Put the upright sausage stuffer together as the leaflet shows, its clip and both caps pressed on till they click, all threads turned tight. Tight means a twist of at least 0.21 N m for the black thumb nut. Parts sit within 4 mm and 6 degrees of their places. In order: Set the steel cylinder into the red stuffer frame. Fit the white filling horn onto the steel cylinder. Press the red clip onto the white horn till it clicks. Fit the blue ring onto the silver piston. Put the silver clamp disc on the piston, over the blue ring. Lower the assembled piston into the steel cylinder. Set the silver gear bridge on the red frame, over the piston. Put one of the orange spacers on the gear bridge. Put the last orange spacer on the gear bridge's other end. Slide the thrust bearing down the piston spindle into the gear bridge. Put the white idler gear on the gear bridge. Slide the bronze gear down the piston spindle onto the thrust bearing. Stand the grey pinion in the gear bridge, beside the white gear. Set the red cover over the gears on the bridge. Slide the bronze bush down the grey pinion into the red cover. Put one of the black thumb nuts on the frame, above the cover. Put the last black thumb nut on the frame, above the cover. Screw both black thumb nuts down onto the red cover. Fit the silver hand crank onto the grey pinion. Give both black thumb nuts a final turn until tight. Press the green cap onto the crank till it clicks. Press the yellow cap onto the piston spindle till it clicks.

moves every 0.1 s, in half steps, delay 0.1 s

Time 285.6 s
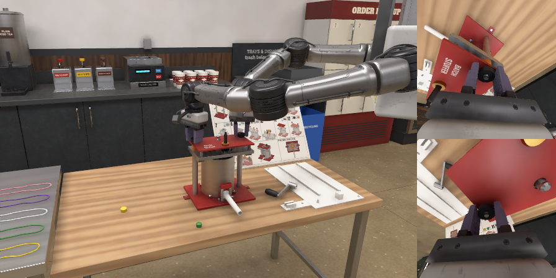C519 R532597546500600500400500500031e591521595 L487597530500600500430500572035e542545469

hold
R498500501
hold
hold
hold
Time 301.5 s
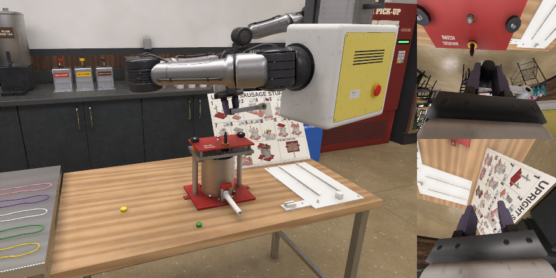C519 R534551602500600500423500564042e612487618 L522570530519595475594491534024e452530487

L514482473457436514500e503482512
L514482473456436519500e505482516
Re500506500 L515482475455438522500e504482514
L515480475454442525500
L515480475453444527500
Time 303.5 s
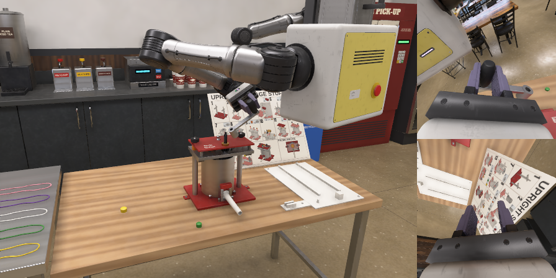C519 R534552602500600500423500564042e612488618 L537560509535520408416550480024e460514508

L498518568456494551500e529536553
L503518568462498546500e535534556
L511518563470498536500e531534549
L513514550481498523500e526524536
L512508532490500511500e520514526
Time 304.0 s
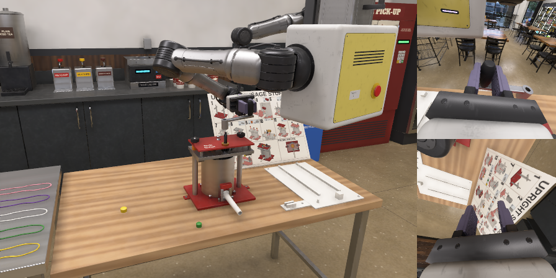C519 R534551602500600500423500564042e612488618 L538565526534502406406504466024e468523522

L506504515496500505500
hold
L500500500500500500500
hold
hold
L501504502
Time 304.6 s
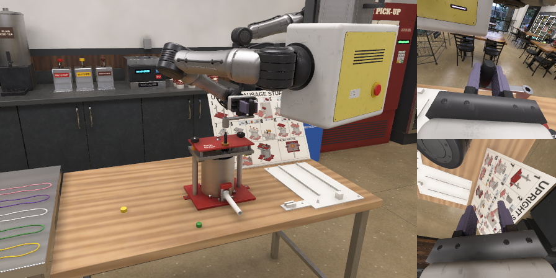C519 R534552602500600500423500564042e612487618 L539565529534500406406500466024e470524526

L501510502
L502516503
L502520503498502501500
L501520502
L503518501
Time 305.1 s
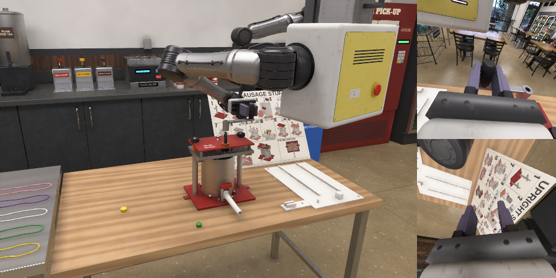C519 R534551602500600500423500564042e612487618 L539569530533499406406500467024e471527527

L500516500
L500516500
L500518500
L500522500
L500526500
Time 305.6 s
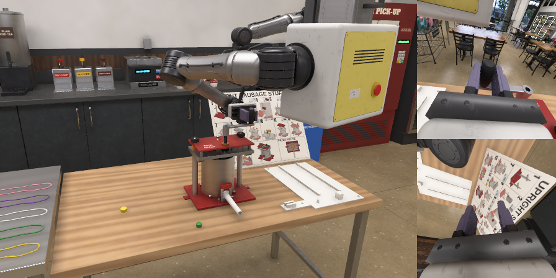C519 R534551602500600500423500564042e612487618 L540574530533499406406500467024e472531528

L501528502
L501526502
L500520500
L500512500
L500508500
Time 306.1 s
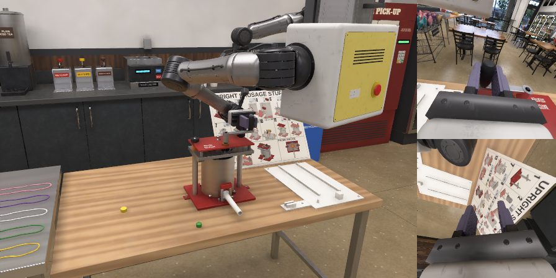C519 R534551602500600500423500564042e612487618 L540580530533499406406500467024e473535528

hold
hold
hold
L500500500500500500526
hold
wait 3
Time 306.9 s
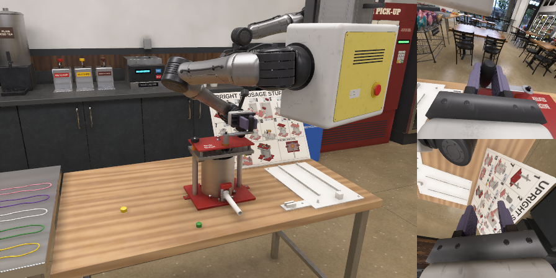C519 R534551602500600500423500564042e612487618 L540581530533499406406500467025e474536528

hold
hold
hold
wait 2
L497492506
L495484515
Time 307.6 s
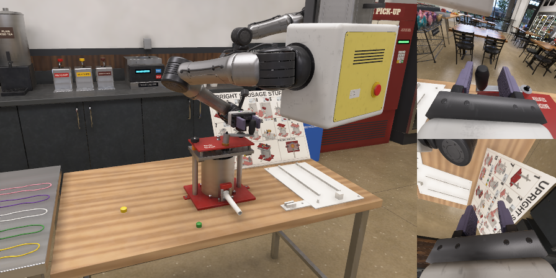C519 R534551602500600500423500564042e612487618 L540581530533499406406500467050e474536528

L493476523e502476508
L492472526
L489470525
L486470520
L482472508503500501500
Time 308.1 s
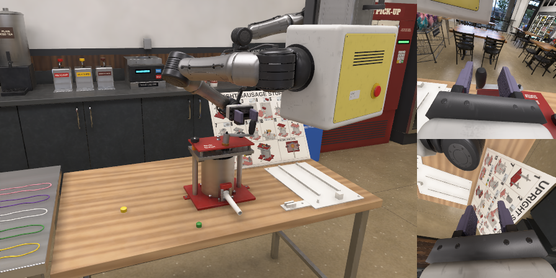C519 R534551602500600500423500564042e613488618 L538575535533499406406500467050e474531530

L480474493505500501500
L481476479514500504500
L479478468523500507500
L473474451536500514500
R501502497500500500460 L468470438550500517500e451416420
